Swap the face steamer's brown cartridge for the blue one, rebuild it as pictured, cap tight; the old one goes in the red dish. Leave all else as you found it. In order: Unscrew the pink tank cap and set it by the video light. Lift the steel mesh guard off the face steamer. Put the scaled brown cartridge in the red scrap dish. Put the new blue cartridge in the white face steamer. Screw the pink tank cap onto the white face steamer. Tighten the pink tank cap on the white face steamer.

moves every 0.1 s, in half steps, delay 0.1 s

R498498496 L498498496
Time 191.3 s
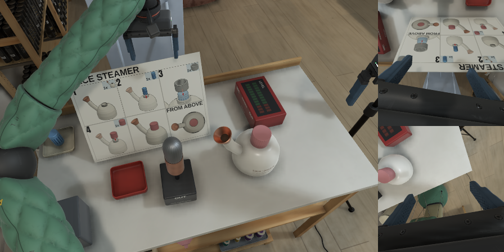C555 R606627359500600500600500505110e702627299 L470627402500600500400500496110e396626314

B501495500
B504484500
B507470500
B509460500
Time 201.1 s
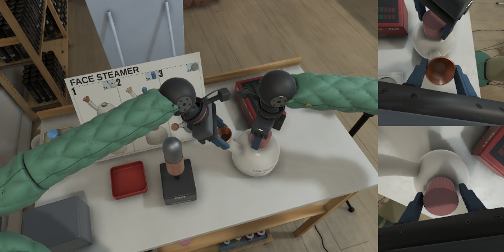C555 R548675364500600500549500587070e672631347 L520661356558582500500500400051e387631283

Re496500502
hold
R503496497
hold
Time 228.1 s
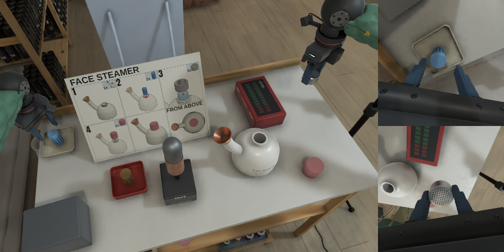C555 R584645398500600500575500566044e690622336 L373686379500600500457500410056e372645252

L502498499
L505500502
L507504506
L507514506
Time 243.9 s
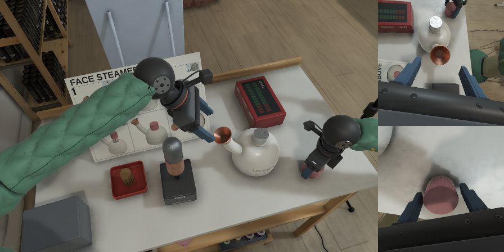C555 R593703351500600500575500566074e716648323 L509646355557582501502500400076e384626274

hold
R502498499500500500460
R502498499500500500460
R502498499500500500460
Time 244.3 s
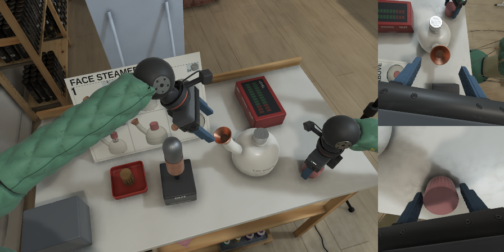C555 R593703352500600500575500566067e716648323 L509646355557582501502500400076e384626274

R501498497500500500460
R501496497500500500490
R501488497500500500490
R502474499500498500490
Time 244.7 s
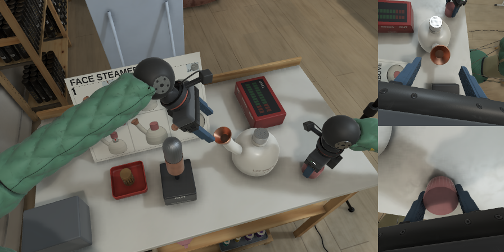C555 R593703351500600500575500566056e716648323 L509646355557582501502500400076e384626274

R496450500500492500500
R484426503501486502500
R466412507500482500500e463458525
R450406511500478500500e446450535
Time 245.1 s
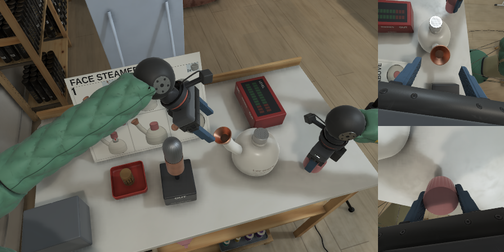C555 R591692352500600500571500571056e714644323 L509646355557582501502500400076e384626274

R437404515500476500500
R432408515500476500500
R429414517500478500500
R425418519500478500500e419458543
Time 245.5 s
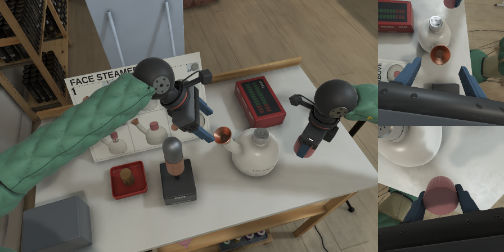C555 R577672356500600500557500582056e702634331 L509646355557582501502500400076e384626274

R419430519500476500500e414462543
R412440520501476502500e410472543
R409470521503478501500e406488545
R411496522503480501500e410502543
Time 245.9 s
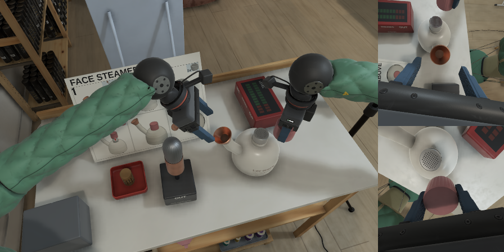C555 R559659361500600499543501590056e684624340 L509646355557582501502500400076e384626274

R439516516501486502500e438514532
R468522508501490502500
R492514501
hold
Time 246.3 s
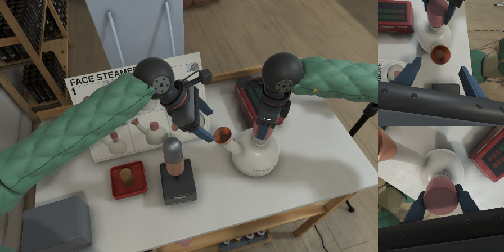C555 R547662364500600500534500594056e671625346 L509646355557582501502500400076e384626275

hold
hold
R501498497
hold
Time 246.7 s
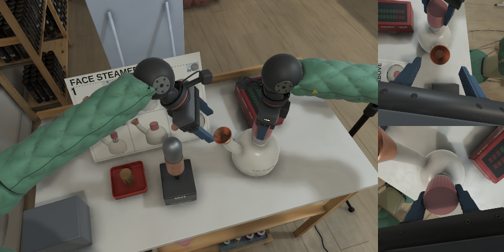C555 R547662364500600500533500594056e671625346 L509646355557582501502500400076e384626274

hold
R506496499
R506498499
R504502500
R504508498
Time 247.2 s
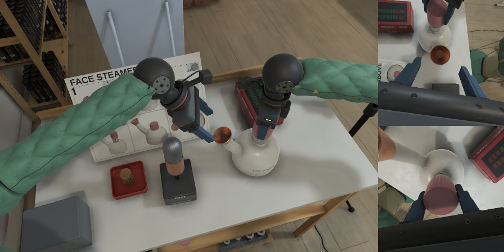C555 R548663364500600500534500594056e671626346 L509646355557582501502500400076e384626274

R504514498
R504522498 L514516498
R501532497 L538548501
R502538499 L551566501
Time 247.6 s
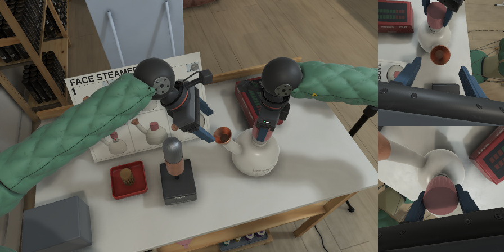C555 R548667364500600500534500594056e672629347 L511648355557582501502500400076e385627276

R502536499 L548562500
R504526498 L534542498
R502516495 L523524496
R501506497e495506502 L512510497e506502513
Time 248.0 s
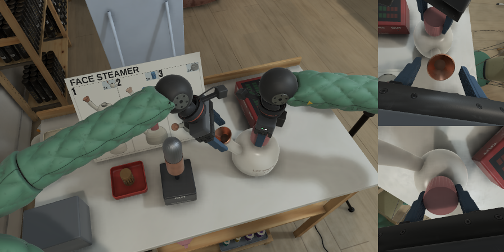C555 R548674364500600500533500594056e672632347 L519660355557582500502500400076e386628281

Le506498508
hold
hold
L502498499500500500470
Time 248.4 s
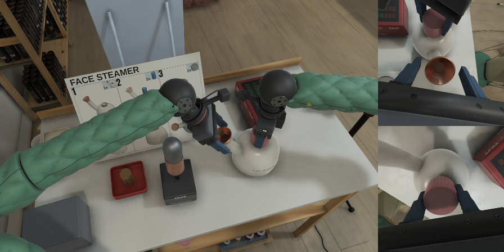C555 R548675364500600500533500594056e672631347 L520661355557582501502500400076e387628281

hold
hold
hold
hold
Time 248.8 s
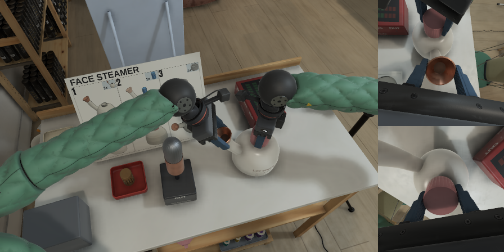C555 R548675364500600500533500594056e672631347 L520661355557582501502500400052e387628282

L503498497500500500492
R503500497500512500500 L503498497500500500491
R503500497500534500500
R503502497500562500500
R504502498500590500500e498482496
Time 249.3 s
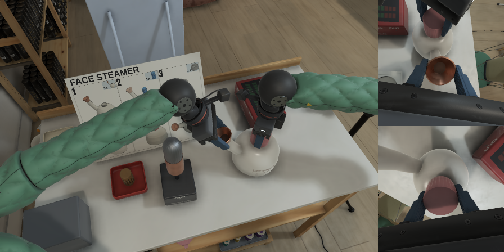C555 R548675364500600500543500590056e672631347 L520661355558582501502500400052e387628281

R504502498500606500500
R504502498500610500500e497474493
R504502498500612500500
R504502498500612500500e495474494
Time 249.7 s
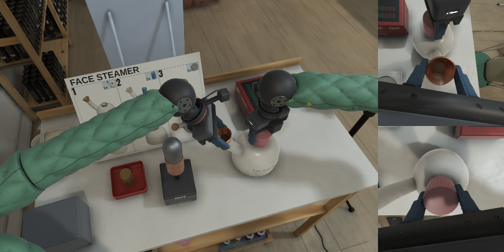C555 R548675364500600500592500540056e672625345 L520661355558582501502500400051e387628282

R504502498500614500500
R504502498500614500500e494470492
R504502498500614500500
R504502498500612500500e493470490
